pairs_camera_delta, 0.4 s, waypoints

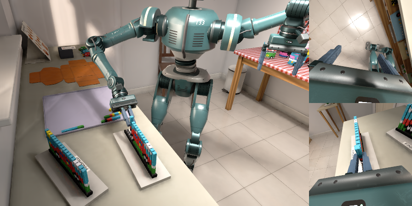R -99 82 862, 38 83 -41, -88 20 -42, 13. L 460 -127 773, -4 86 51, -95 -19 24, 110. Base. Camera 628, 4 -86 -51

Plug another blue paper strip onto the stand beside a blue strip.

R: position x=+1 y=+7 z=+0 rotation rx=-0.5 ry=+0.0 rz=-0.1 grip=-5 | L: position x=+0 y=+0 z=+0 | base forward=+0 left=+0 turn_left=+0.0
